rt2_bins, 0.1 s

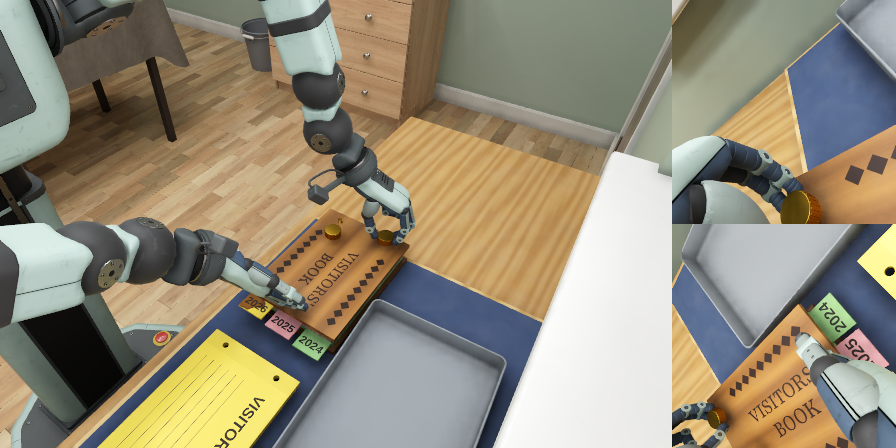R 435 179 145, 19 98 -3, 33 -9 -94, 25, tips 47 87 62, 22 121 81, 4 129 85, -15 121 82. L 490 341 70, 0 -1 -100, -92 -39 1, 21, tips 12 -24 104, 20 -58 106, 5 -56 105, -9 -34 53. Base. Camera 717 -154 595, -40 61 -68, 84 55 1

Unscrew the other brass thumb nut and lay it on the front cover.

0 128 128 128 128 128 128 165 128 128 128 128 128 128 128 128 128 128 128 128 128 127 128 128 128 167 237 128 127 127 128 129 128 128 128 128 128 128 128 128 128 128
